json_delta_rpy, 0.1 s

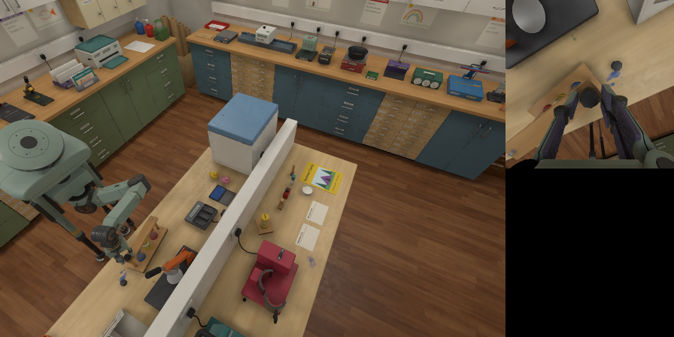R 667 -125 161, 0 0 -100, -46 -89 0, 38. Base. Camera 1416 -236 1384, -30 56 -77, 88 48 1

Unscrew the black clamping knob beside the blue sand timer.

{"arm": {"rotation": {"roll": 0.0, "pitch": 0.0, "yaw": -11.2}}}
